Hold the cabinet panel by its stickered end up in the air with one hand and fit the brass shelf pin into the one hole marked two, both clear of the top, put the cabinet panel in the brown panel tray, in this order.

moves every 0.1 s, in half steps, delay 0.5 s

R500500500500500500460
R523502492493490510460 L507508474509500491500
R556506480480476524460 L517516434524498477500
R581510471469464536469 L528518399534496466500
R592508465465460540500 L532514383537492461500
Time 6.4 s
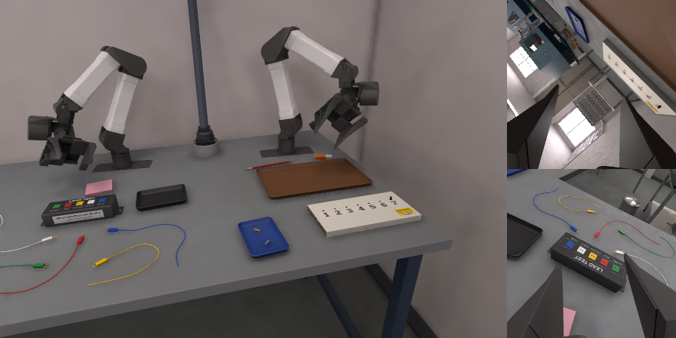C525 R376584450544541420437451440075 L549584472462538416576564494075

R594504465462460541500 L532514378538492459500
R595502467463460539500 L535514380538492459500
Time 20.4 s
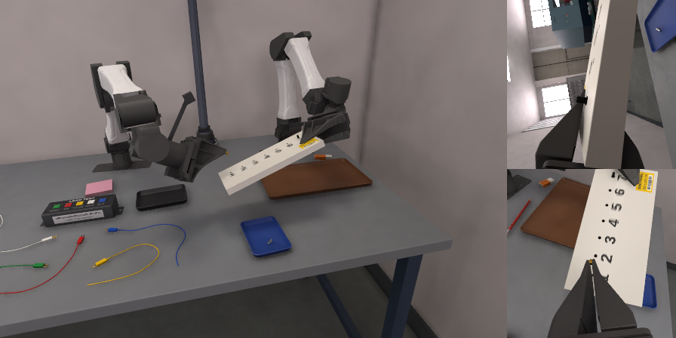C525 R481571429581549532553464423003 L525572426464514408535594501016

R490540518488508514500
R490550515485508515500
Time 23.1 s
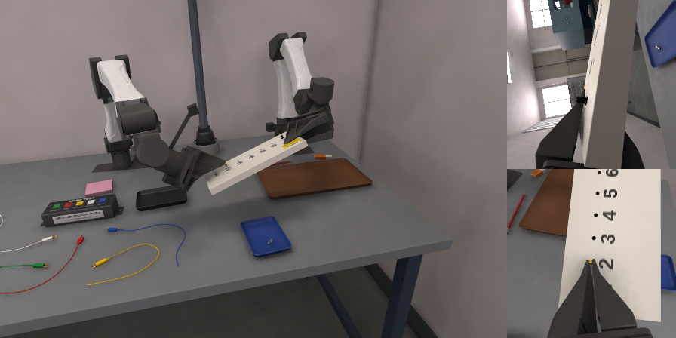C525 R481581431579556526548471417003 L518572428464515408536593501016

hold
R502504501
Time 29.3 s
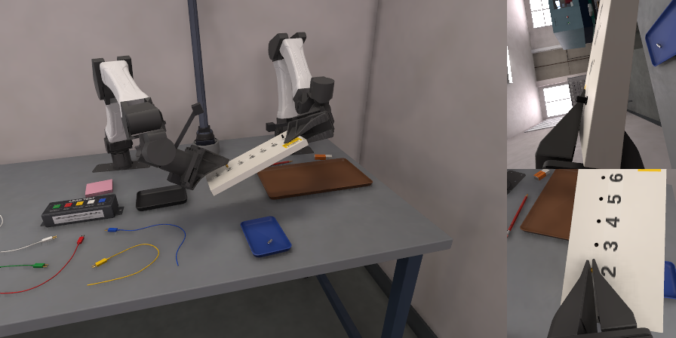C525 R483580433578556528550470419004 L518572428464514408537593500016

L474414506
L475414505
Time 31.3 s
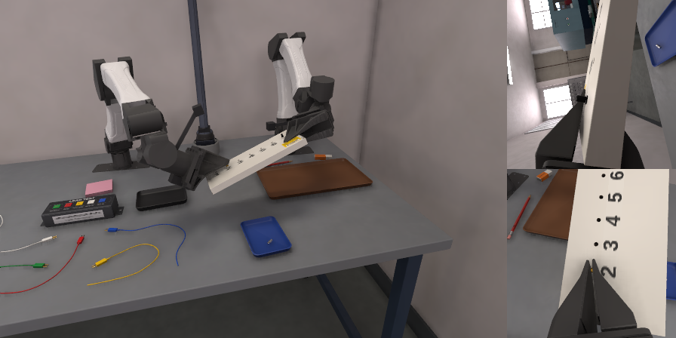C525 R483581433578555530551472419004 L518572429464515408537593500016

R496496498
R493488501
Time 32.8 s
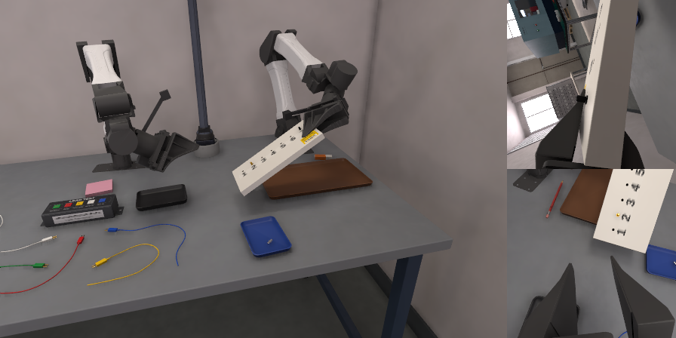C525 R458576447574561530559463428045 L532573443466539414551584518016

R464504519484486505500 L521496536482498520500
hold
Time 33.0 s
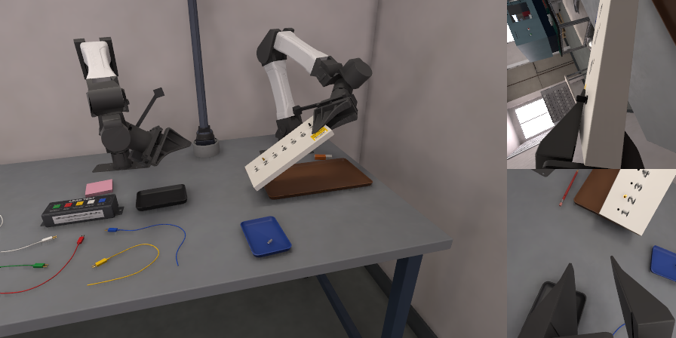C525 R451576452569565530566458438045 L539574452464542417552583519016

hold
hold
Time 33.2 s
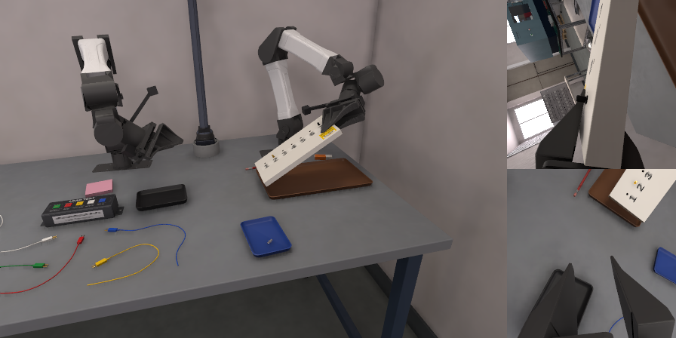C525 R443577457564571529574453452045 L548577462462539416549585517016

L478498502493504521500
L473520504492506523500
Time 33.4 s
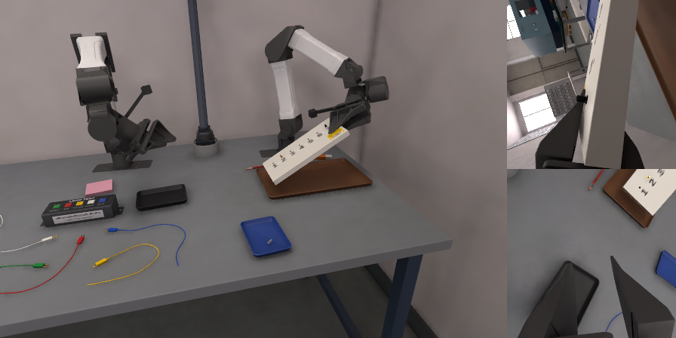C525 R439577459562573529577452458045 L552579466462535414548586514016

L473528504492506523500
L479520500
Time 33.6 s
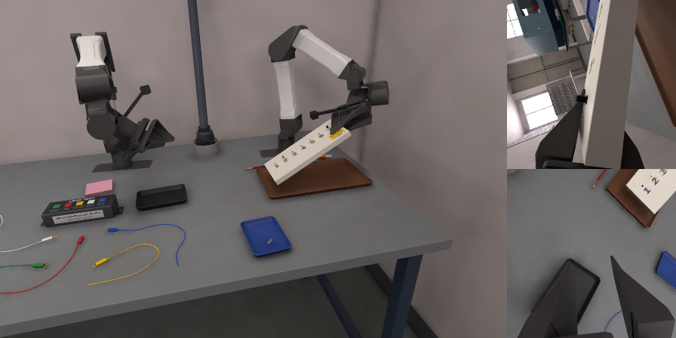C525 R438577459561574528578451460045 L553580467463534414548587513016

L484512500
L485508499
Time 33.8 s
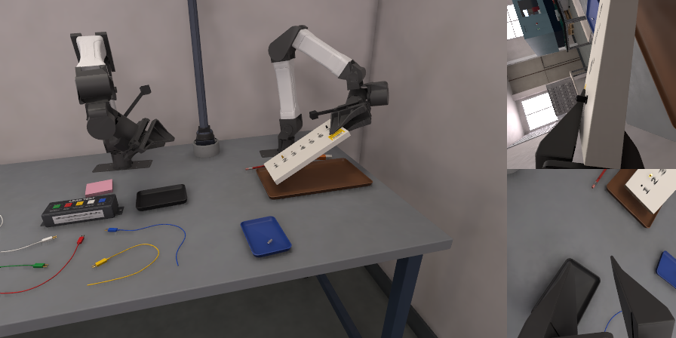C525 R438577459561574528578451460045 L553580467463534413548587513016

L488500498
L492494498
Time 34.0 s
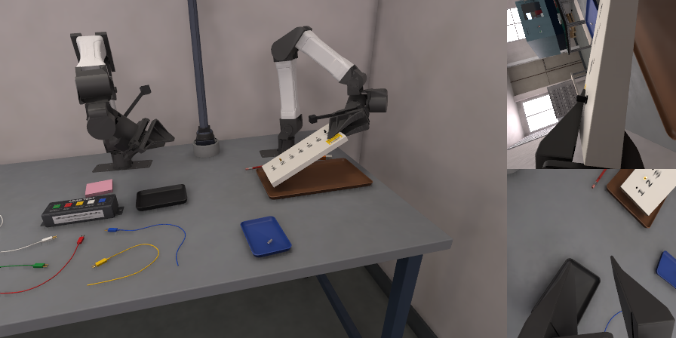C525 R438577459561574528578451460045 L552585467460532414545588512016

hold
hold
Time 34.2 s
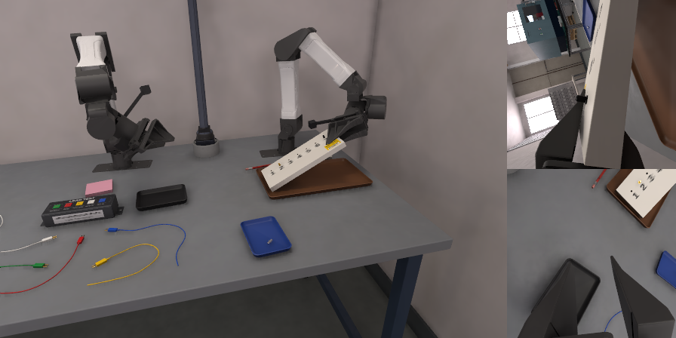C525 R438577459561574528578451460045 L551588467459531414544589512016

L505506498503498495538
L516524500510496485500
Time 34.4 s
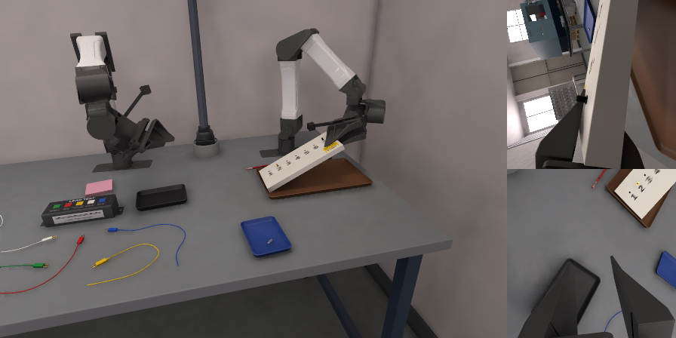C525 R438577459561574528578451460045 L550590467458530414542590511016

L523542499517494477500
L526550498516494479500
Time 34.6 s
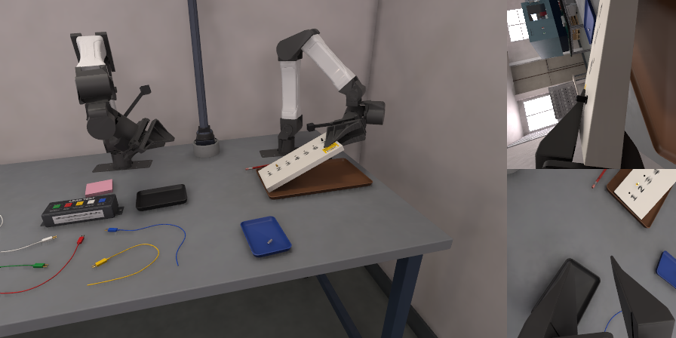C525 R438577459561574528578451460045 L550590468458530414541590511016

L523554499513494480500
L523554499511494483500
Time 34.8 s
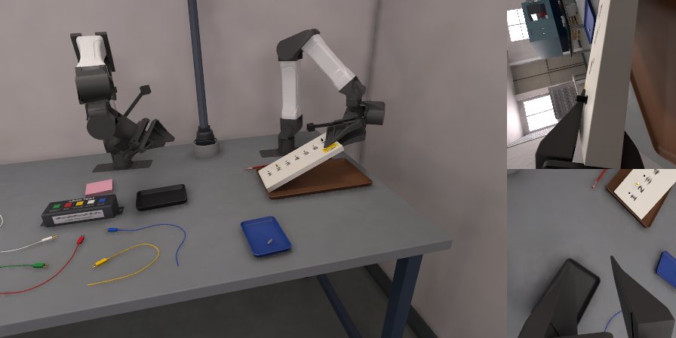C525 R438577459561574528578451460045 L550590468458530414541590511016

L522548498508494489500
L522538501
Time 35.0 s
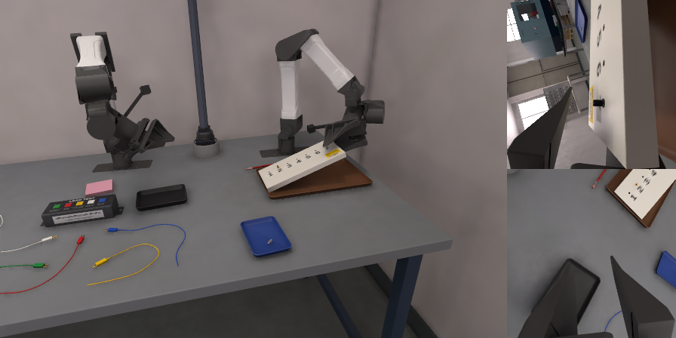C525 R438577459561574528578451460045 L552594468461537415547587517054

L524522502
L526508503
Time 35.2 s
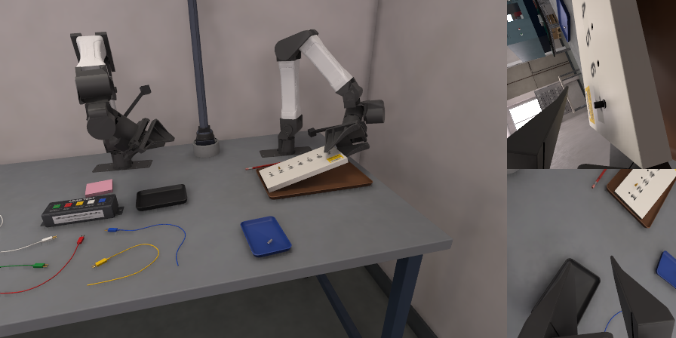C525 R438577459561574528578451460045 L554599468466544417553582522054

L529498502
L526492503
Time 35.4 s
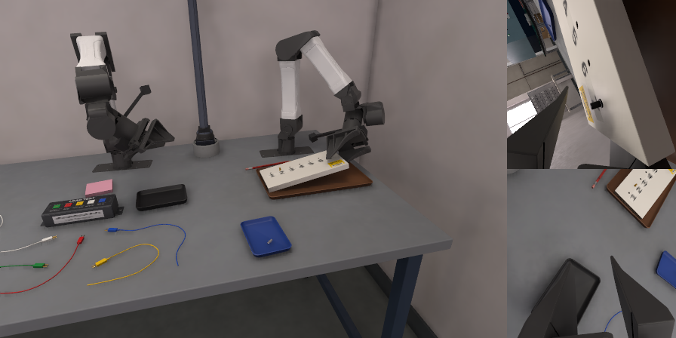C525 R438577459561574528578451460045 L556604468470549418557578526054

L523476503
L519456503499500502500
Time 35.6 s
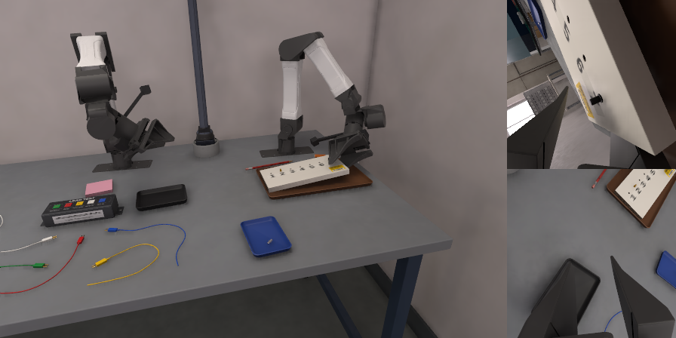C525 R438577459561574528578451460045 L558608469471551419558577528054

L517440502
L517426502
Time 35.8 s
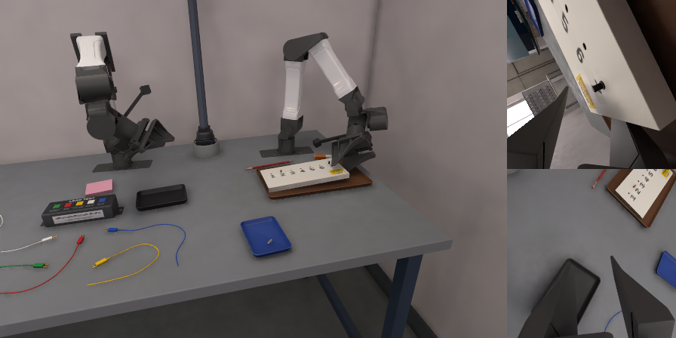C525 R438577459561574528578451460045 L561609469472551419558577528054

L515416501
L512414502
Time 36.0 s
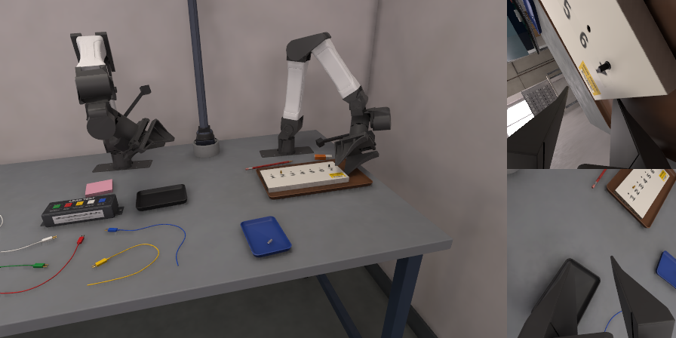C525 R438577459561574528578451460045 L564607469472551419558577528054

L508438502
hold
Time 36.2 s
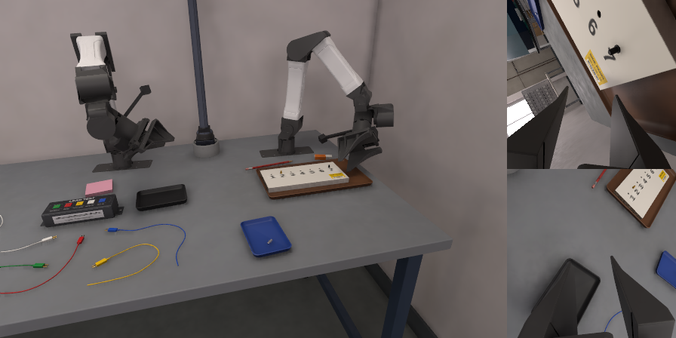C525 R438577459561574528578451460045 L565602470472551419558577528054

hold
L498494499
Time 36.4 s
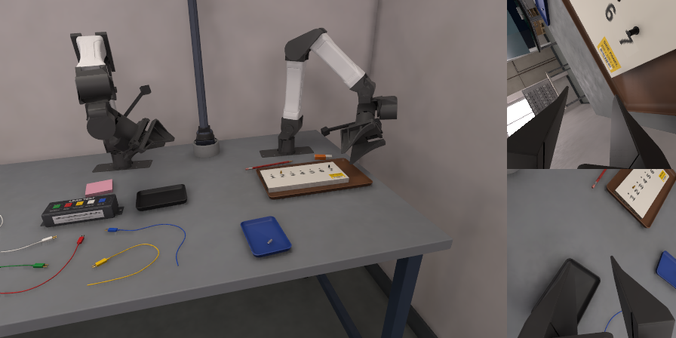C525 R438577459561574528578451460045 L567597470472551419557577529054

hold
hold
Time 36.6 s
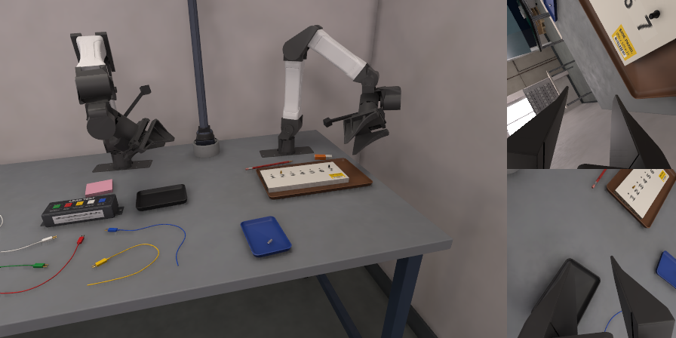C525 R438577459561574528578451460045 L568589470472551419557577529054

hold
hold
